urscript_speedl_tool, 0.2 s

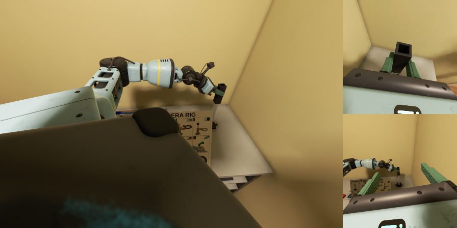R 297 28 32, -2 7 100, 98 -20 3, 110. L 260 331 526, 87 48 9, 10 0 -100, 31. Base. Head 57 43. Camera 1400, 0 69 73, 100 0 0

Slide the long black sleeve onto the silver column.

speedl(in_tool([0.000, 0.000, 0.000, 0.00, 0.00, 0.00]), a=5) # right
rq_move(0) # right
speedl(in_tool([-0.014, 0.000, 0.008, 0.00, 0.00, 0.00]), a=5) # left
rq_move(255) # left
set_base([0.000, 0.000, 0.00])
set_head([0.00, 0.00])
